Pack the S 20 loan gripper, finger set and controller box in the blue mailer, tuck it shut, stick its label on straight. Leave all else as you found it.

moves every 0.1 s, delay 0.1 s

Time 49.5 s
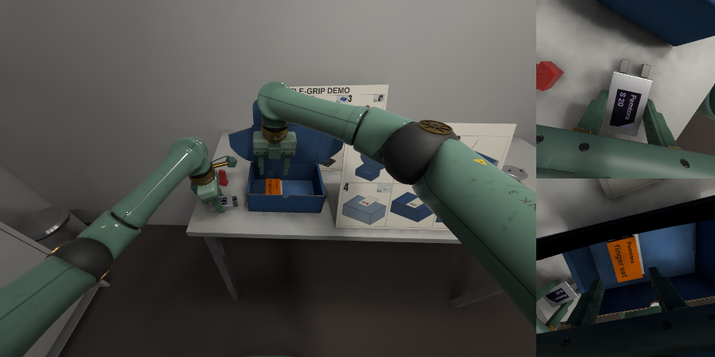C545 R505601360500600500600500499061e557543309 L463626348517598504523500403045e417588286 E500545

L500499499500500500490
L500499499500500500490
hold
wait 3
R506496495501498500500 L499491499
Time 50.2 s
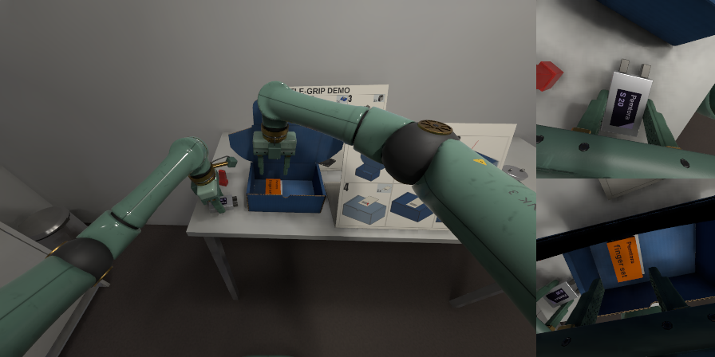C545 R505601360500600500600500499061e557543309 L463626348517598504522500402045e417588287 E500545

R514492489502496499500 L497481499
R524487482504494499500 L495468498
R531484477504491499500 L494458498
R535481474505489499500 L499452498500496500500
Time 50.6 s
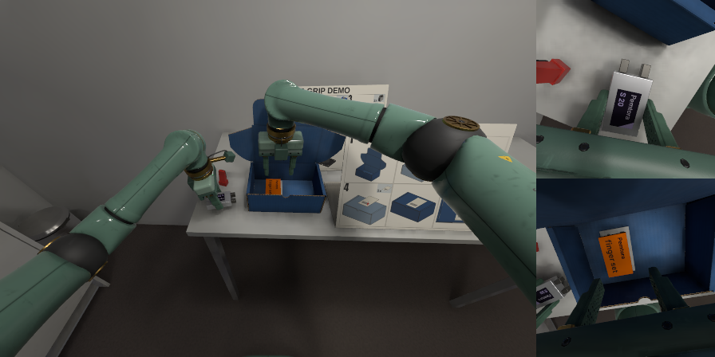C545 R510598356501600503600499504061e567541309 L462619348517598504522500403045e414585288 E500545

R537481473505488498500 L505453499500492500500
R536482475506487498500 L515463500500488500500e502477514
R533484479506485497500 L523475501500485499500e511485513
R528488485506484497500 L527485502500483499500
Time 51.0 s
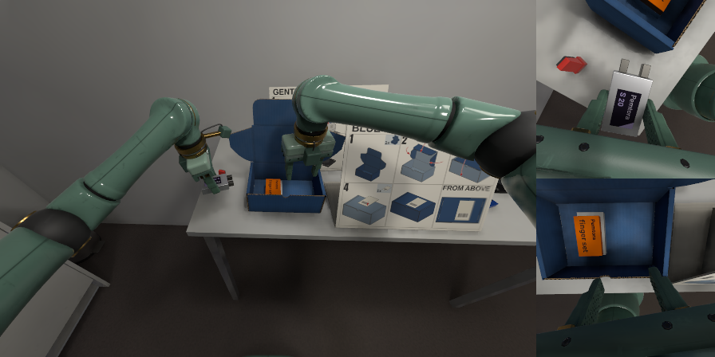C545 R525591346501599513598496521061e589537304 L464601348516598506533501406045e411574294 E500545

R524490490507484497500 L528490502500482499500
R521492492507484497500 L528492502500482499500
R519492493507484497500 L529492501500482500500
R518492494507485498500 L528493501500482500500
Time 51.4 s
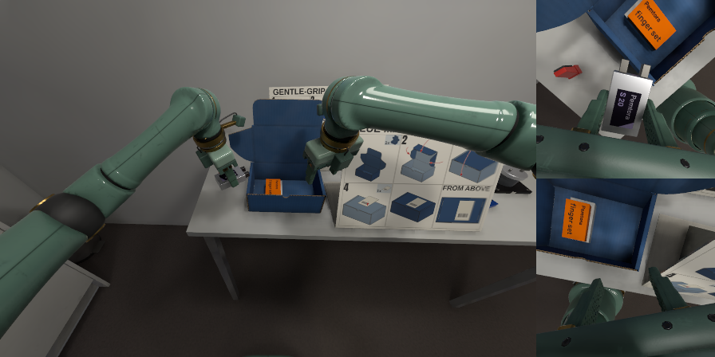C545 R536586341501597524590489543061e602536298 L476596349515598510556500417045e418569299 E500545

R518493495508485498500 L528494500501483499500e521495508
R518493495508484497500 L529495500501483499500
R518492494507484497500 L529496500501483499500
R518492494507485498500 L529497499500482500500
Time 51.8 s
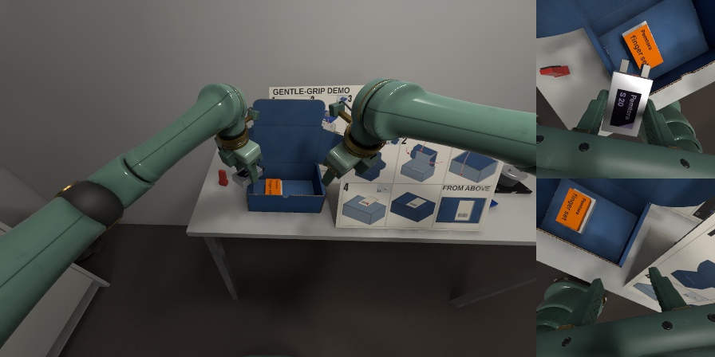C545 R544583339497594534577480561061e612539291 L488594350512598515576500435045e426566303 E500545

R518493494508485498500 L529497499500482500500
R518493494508484498500 L529497499501483499500
R517492494507484498500 L528498499501483499500
R517492494507485497500 L528498498500483499500
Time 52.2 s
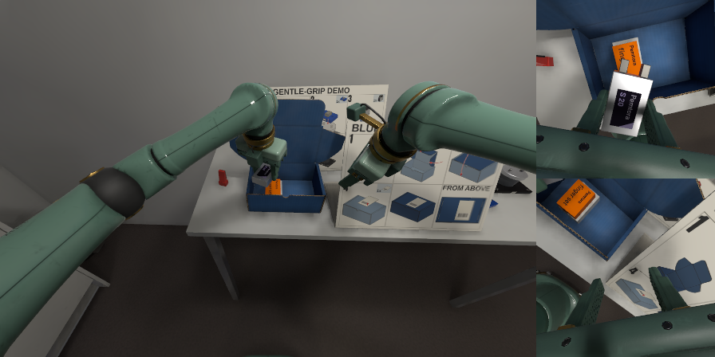C545 R551580336490590543560471574061e622541282 L501593350508598518590501457045e437562306 E500545

R516492494508486497500 L529498499500483499500e530493501
R513494495506488498500 L529497499501483499500e532493500
R509496496504491499500 L528497498501483500500
R504498498 L521498498501486500500
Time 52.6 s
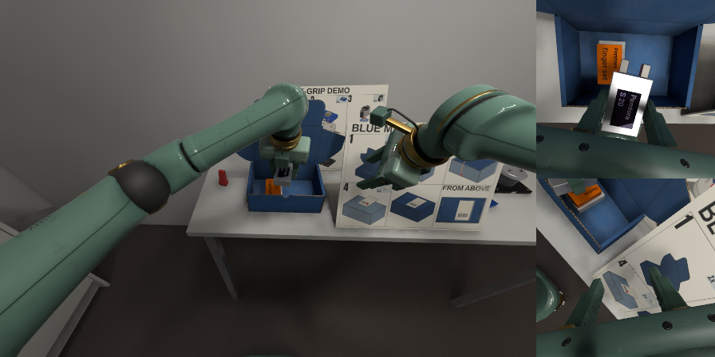C545 R558577334484585550542461582061e629542271 L513593350504598520598500482045e449558306 E500545

R501499499501499500500 L515498499501491499500
L507499499500495499500
L502499499
hold
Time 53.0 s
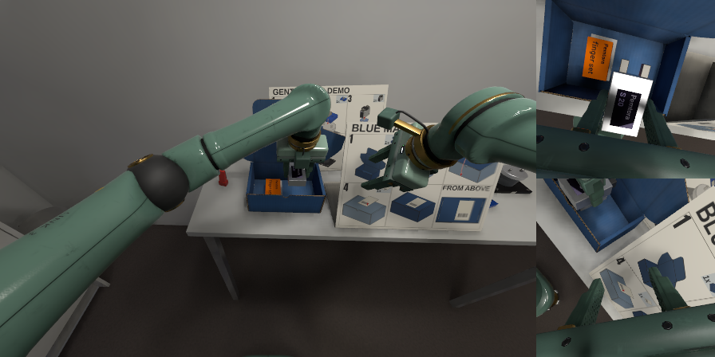C545 R559577334482584551539459582061e630543269 L520593349501598521600500498045e457555306 E500545

hold
L502503504
L505510510499501500500
L508518515498500500500
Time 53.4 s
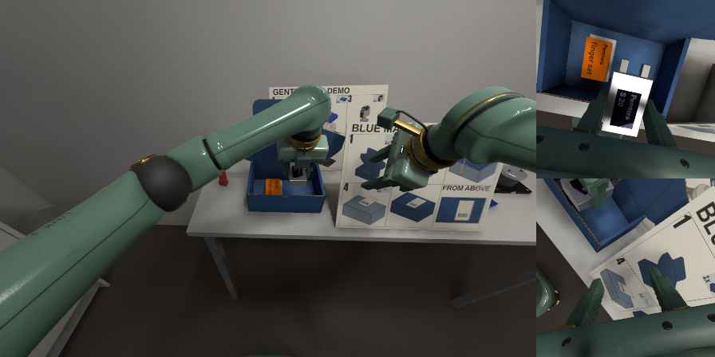C545 R559577334482584551539459582061e630543269 L521594351501598520600500498045e458555306 E500545

L508525517498500500500
L506532512
L503535506
L500537502
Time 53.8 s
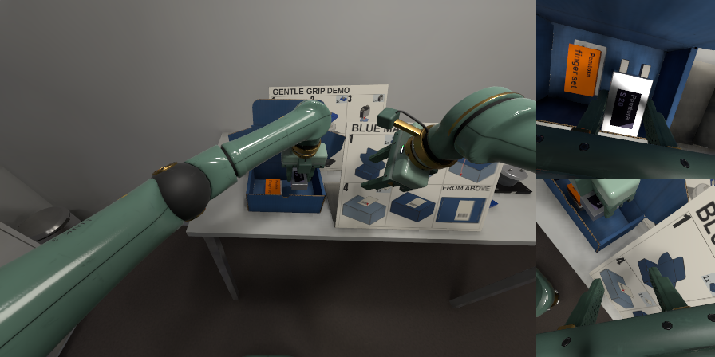C545 R559577334482584551539459582061e630542269 L524606356500599517600500498045e466557303 E500545

L500536500
L500530499
L500523499
L500517500
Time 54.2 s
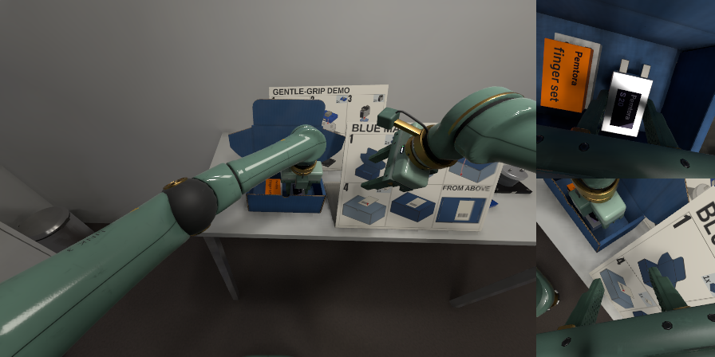C545 R559577334482584551539459582061e630542269 L524620357501599517600500498045e468563300 E500545

L500513500500500500511
L500507499
hold
hold
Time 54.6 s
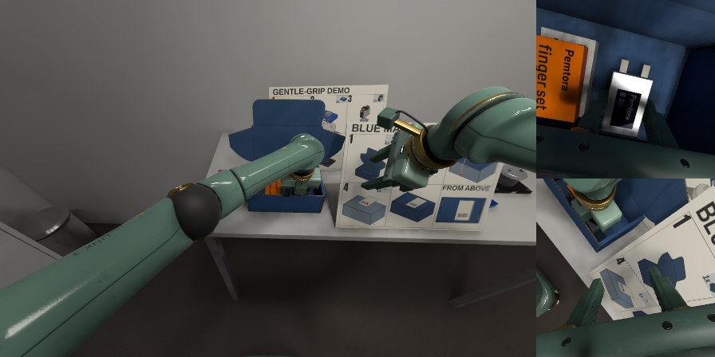C545 R559577334482584551539459582061e630542269 L524625357500599517600500497045e470565299 E500545

hold
hold
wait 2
L500490500
L499480499
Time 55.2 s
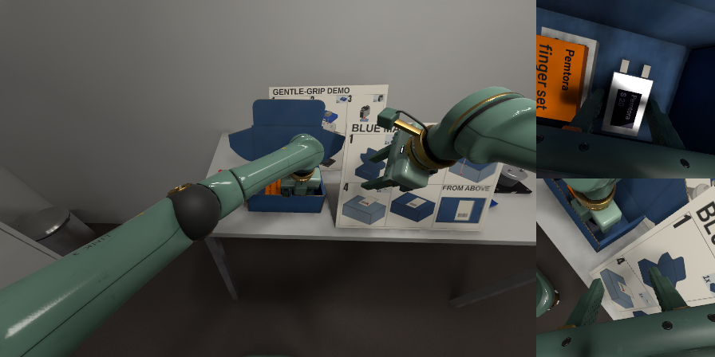C545 R559577334482584551539459582061e630543269 L524625357501599517600500497056e470565299 E500545

L492471497498500500500
L482469494496500500500
L469480490493500500500
L461495487490500501500e463506507
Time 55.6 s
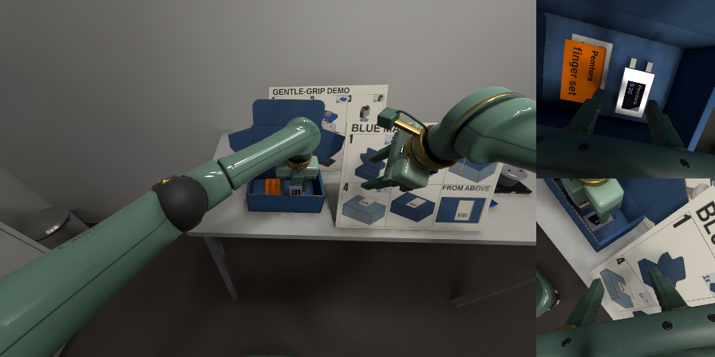C545 R559577334482584551539459582061e630543269 L519613355501599514600499497056e464564302 E500545

L460502487490500501500
L466502487491500501500
L473503488494500500500
L479504488497500500500
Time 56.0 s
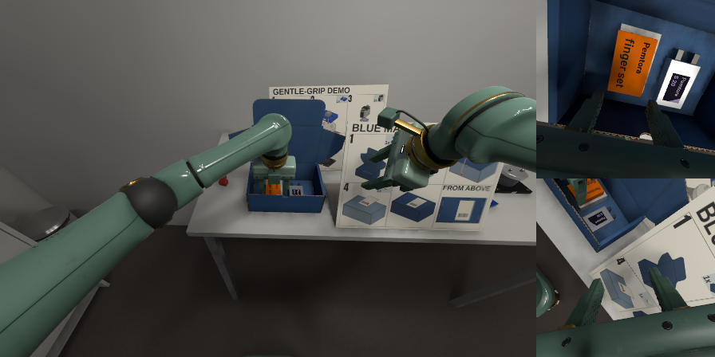C545 R559577334482584551539459582061e630542269 L504613350500600502600500497056e449566304 E500545

L482504488
L482503488
L483501488
L482500487
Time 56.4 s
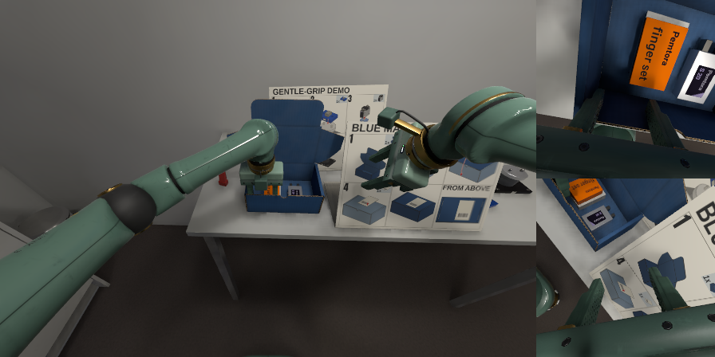C545 R559577334482584551539459582061e630542269 L496614345501600501600499497056e438569303 E500545

L483500487
L483500487
L483500487
L483500488
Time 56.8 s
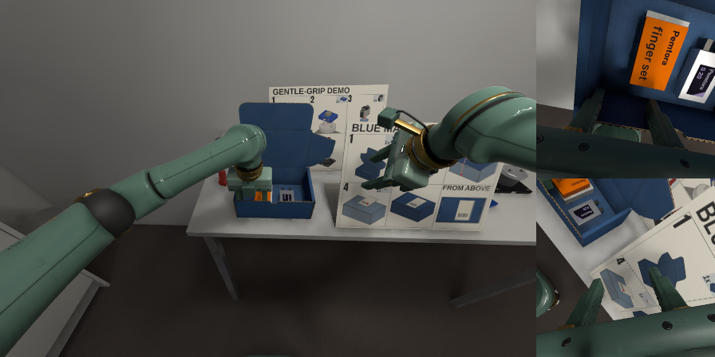C545 R559577334482584551539459582061e630542269 L489614339501600501600500497056e429571301 E500545

L485500489
L487500490
L492500494
hold
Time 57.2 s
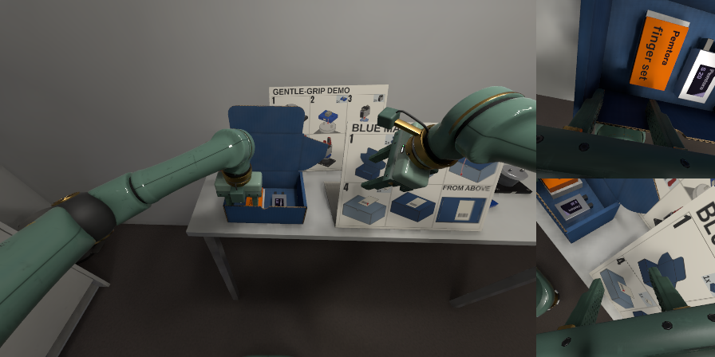C545 R559577334482584551539459582061e630542269 L483615335500600501600500498056e421571299 E500545

L500500499
hold
L500498500
L503492503
L506483506e509490507
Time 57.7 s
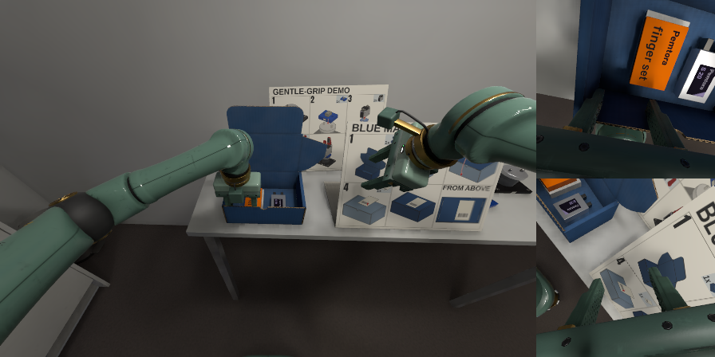C545 R559577334482584551539459582061e630542269 L483614335500600500600500498056e420571299 E500545

L504468506500501500500e505480509
L497458504500502500500e496472509
L483459507502508498500e484477503
L471469512504514496500e476490496
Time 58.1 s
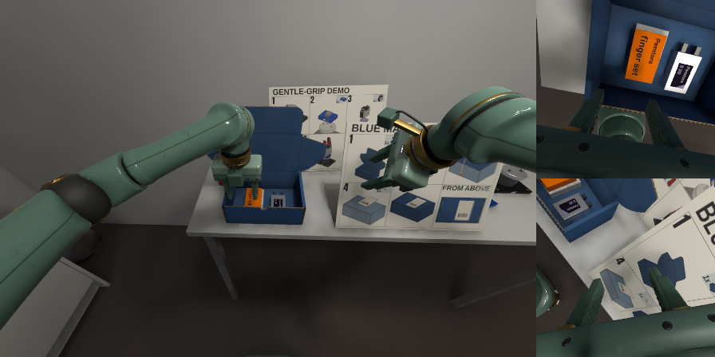C545 R559577334482584551539459582061e630542269 L482600338501600501600499495056e421563303 E500545

L467478515505517495500e475499492
L469483514504517495500e479503491
L474484513504517496500e483504491
L479483511505517496497
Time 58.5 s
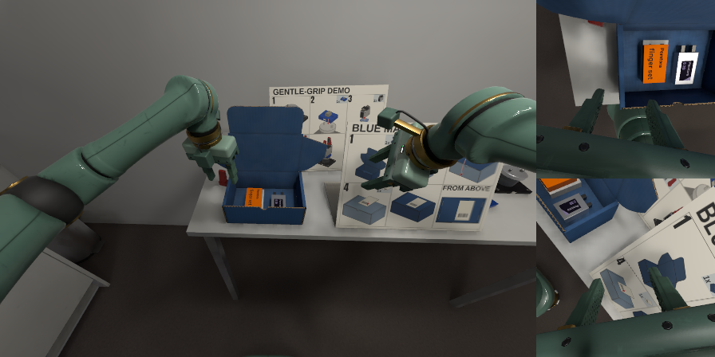C545 R559577334482584551539459582061e630543269 L469591344509599506595493470056e412561300 E500545

L485482509505518496500
L489482508505518495497
L491482507505517495500
L492482507505517495500
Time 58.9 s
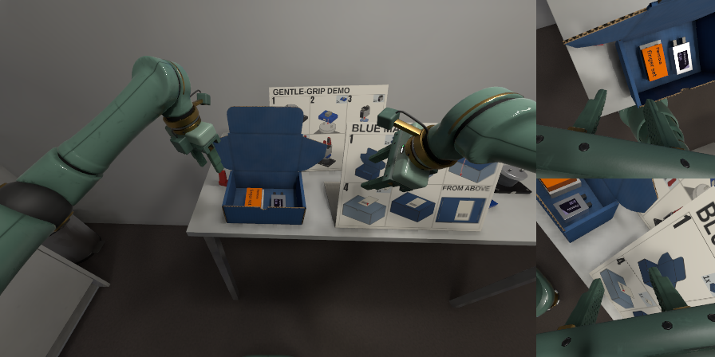C545 R559577334482584551539459582061e630543269 L463583348518598509583489445050e407562298 E500545

L492481507505517496500e500501500
R499499500 L492481506505518496496
R493499504 L493482506505518495500
R484499508 L493482507505517495500e496491500
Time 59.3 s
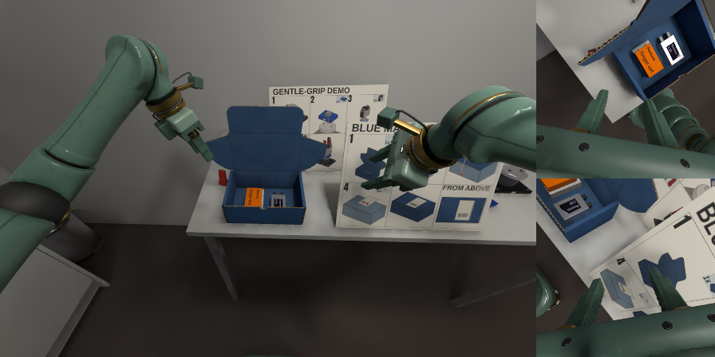C545 R559576334482584551539459582061e630542269 L460575351528596510565489425046e407561298 E500545

R472499513 L493484508505517495500
R463499518 L494486510505517495500
R460499520 L498492513505518495500
R462498519500499500500 L500496516505518496497e510496506
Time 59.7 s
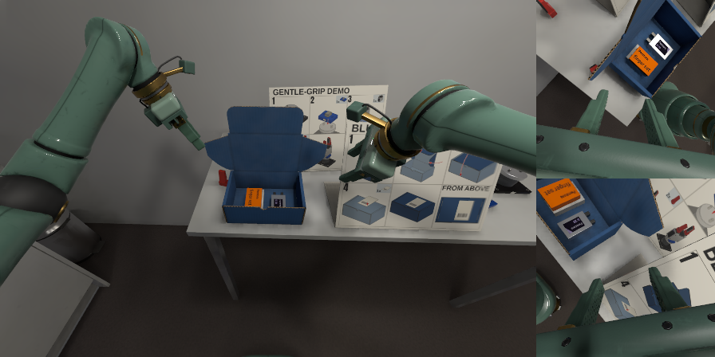C545 R546577341482585550539459583061e623543281 L457569355537592508542491410046e407559298 E500545

R471498514 L503499517505517495500
R480498509500500501500 L504501519506517495500
R490499504 L504502519506517495500
L504503519505516496500
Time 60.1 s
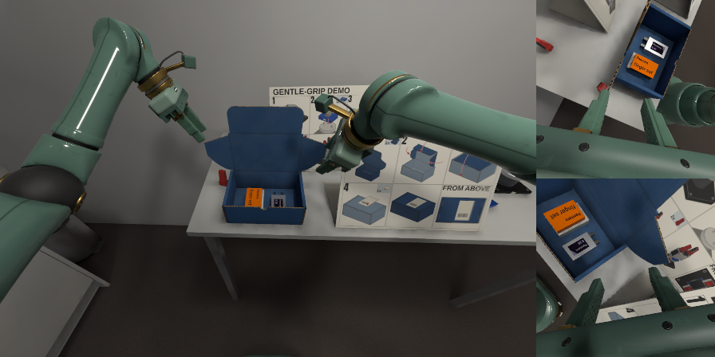C545 R535576346482585550539460583061e612543291 L458569363546589503516495401043e413558302 E500545

L504503515504513497500e515489507
L503502510503510498500
L500500506503505499500
hold
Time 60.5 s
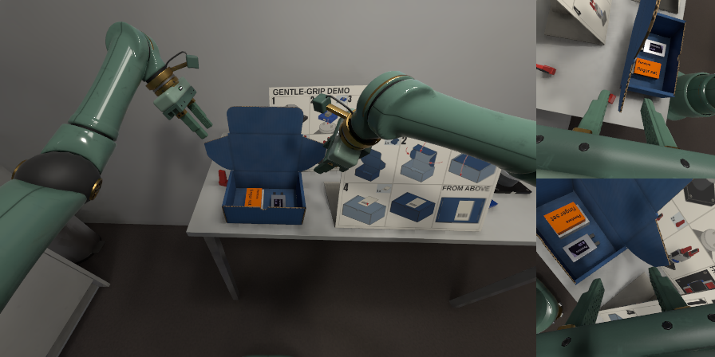C545 R535576346481585550539460583061e611543292 L459570369550587498497499400043e420553305 E500545

hold
L500499499
L501500499
L504506498
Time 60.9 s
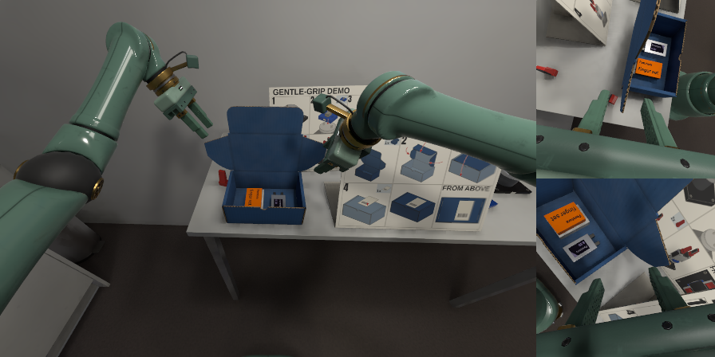C545 R535576346481585550539460583061e611543292 L460570369550587499497500400043e421553305 E500545

L508512497500500500494
L511518498
L512520499500500500494
L511519499
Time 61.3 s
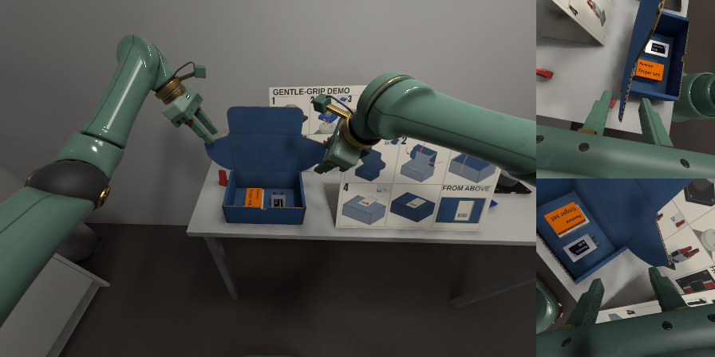C545 R535576346481585550539460583061e611543292 L463576368550587499497500400032e422557305 E500545

L509514499500500500494
L505507499
L502502499500500500496
L500500499
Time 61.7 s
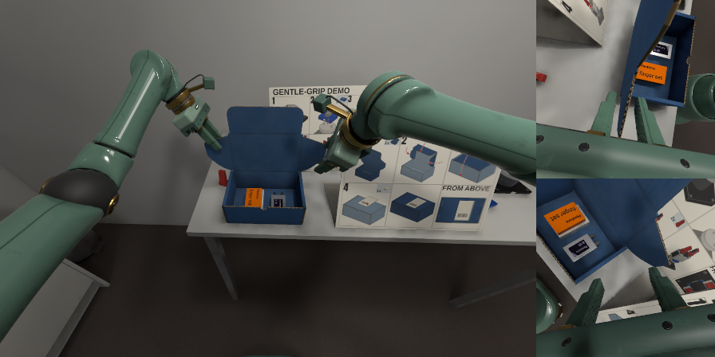C545 R535576346481585550539460583061e611543292 L466582368550587499497500400022e424562304 E500545

L500500499500500500494
hold
L500499499500500500494
hold
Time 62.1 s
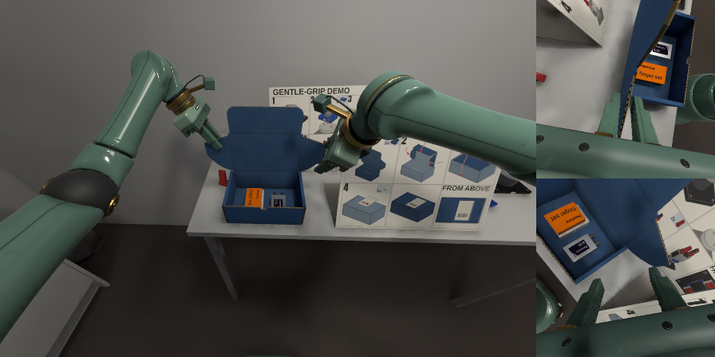C545 R535576346481585550539460583061e611543292 L466582368550587499497500400010e424562304 E500545

L499499500500500500497
hold
L500500499501500500497
L500500496503497499500
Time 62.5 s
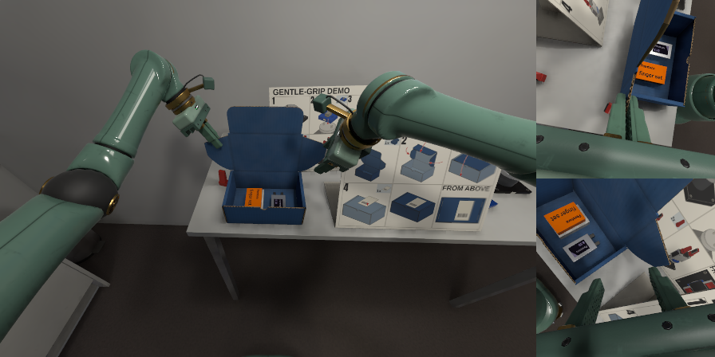C545 R535576346481585550539460583061e611543292 L466582368550587499497500400002e424562304 E500545

L500500493506494499500
L500501490509492499500
L500501488510491498500
L500502487511490498504
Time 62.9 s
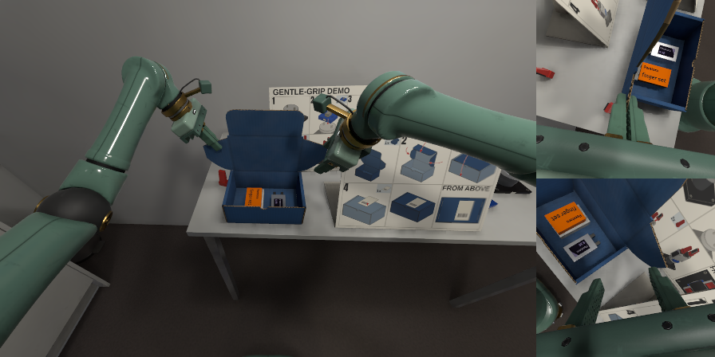C545 R535576346481585550539460583061e611543292 L466582365550586512507510401002e419569300 E500545

R500500500 L500503487511491497500e491531479
R500505502 L500504487511491497500
R498510505500500500496 L501504487511491497500
R497515509 L501505488511491496500
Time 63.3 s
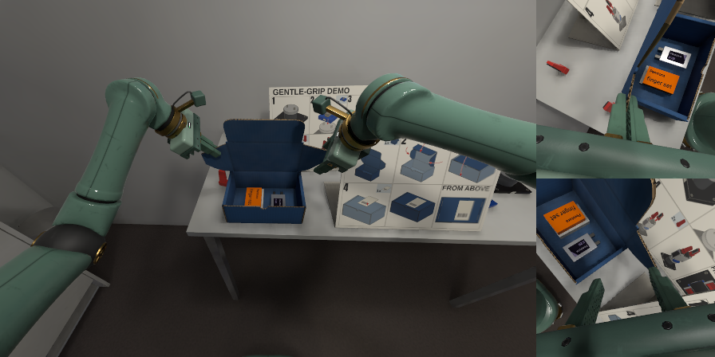C545 R535578347481585550539460583061e611544292 L466583360549580534521527406002e414581291 E500545

R496518510500500500494 L501506488511492496500
R497516509 L501506490509493497500
R497511507 L500504492507495497500
R498509504500500500500 L501503496504497498500
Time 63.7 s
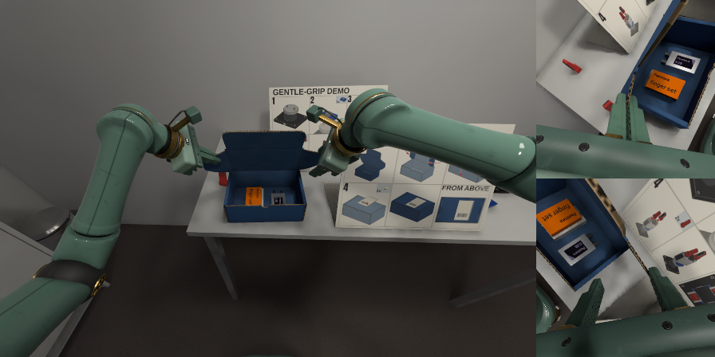C545 R533584351481584551539459582061e609548293 L466585355547572551533540414002e413592281 E500545

hold
hold
R499504500498499500494
hold
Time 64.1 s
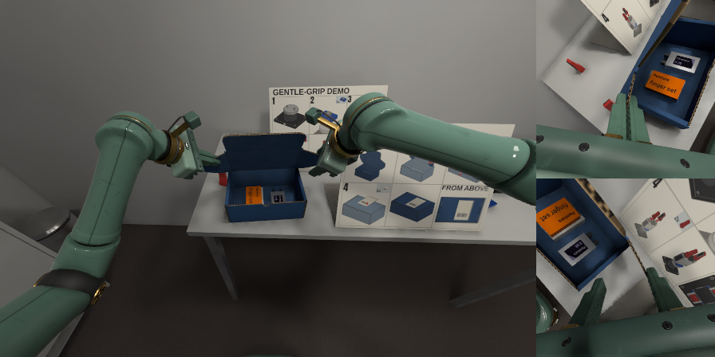C545 R533585352482584552539458582050e609549294 L466585355547570554535542416002e413595278 E500545

R498504501499500500494
hold
R499502500499499500494 L501501501
R499500498
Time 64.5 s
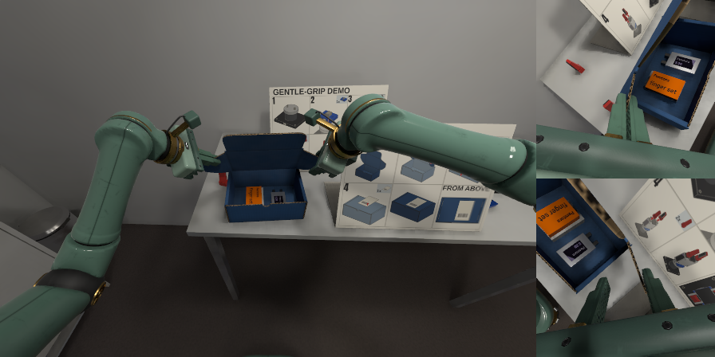C545 R533586352482584551539458582039e608549293 L466585354547570554535541416002e413595278 E500545

R499500499499500500494
hold
R500500499500500500494
hold
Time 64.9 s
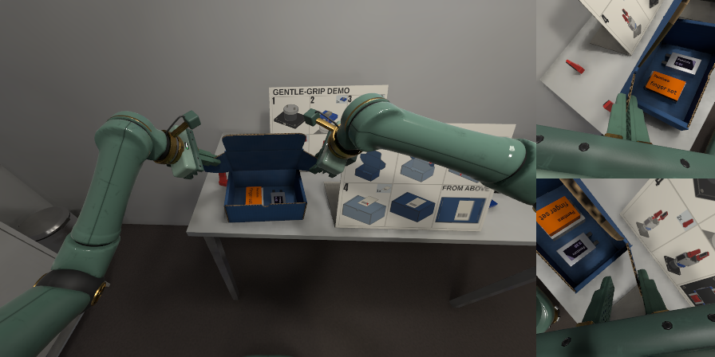C545 R533586352482584551539459582028e608549294 L466585355548569554535541416002e413595278 E500545

R499500499500500501494
L501501500499500500500
R499500499499500500494
hold
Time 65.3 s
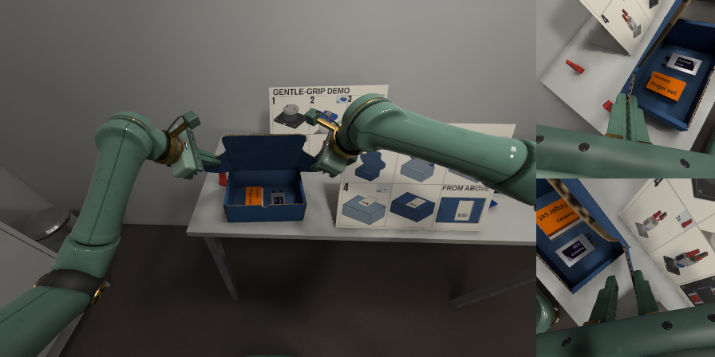C545 R533585352482584551539459582017e608549293 L466585355548569554535541416002e413595278 E500545

R499501499500499500494
hold
R499501499500500501496
L500500500
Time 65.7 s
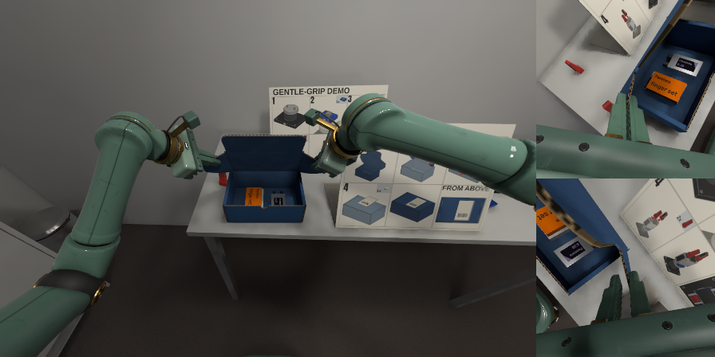C545 R533585352482584551539459582006e608549293 L466585355548569554535541416002e413595278 E500545

R499501499499500500497
hold
hold
hold
R498502498499504502497 L501500499499496498500
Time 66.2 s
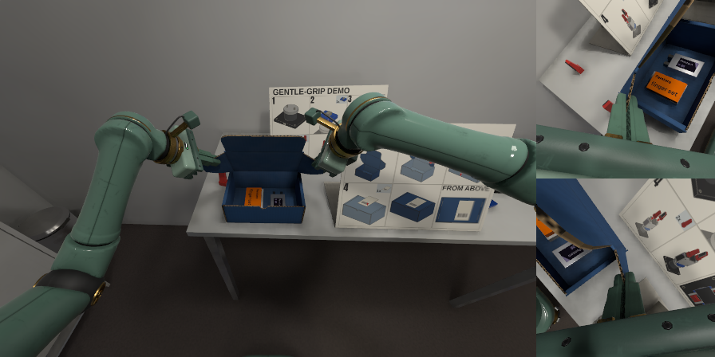C545 R533585352482584551539459582002e608549293 L466585355548569554535541416002e413595278 E500545

R498502497498508504500 L502500499498492496500e507506498
R497501497497510505500 L502500499496489495500
R497501499496510505504 L502499500495489495500
R496501500495511506500 L503499501495488495500
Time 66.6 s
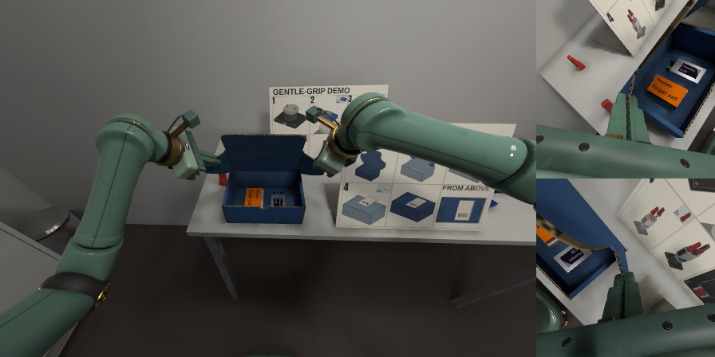C545 R533585351483585551549462579002e608548294 L467585354546569556545537419002e415596277 E500545

R496501499495512506500 L503499501495487495500
R496501499495513506500 L504499501495487495500
R496501499495513506500 L504499501494487495500
R495500499495513506500 L504499501494486495500
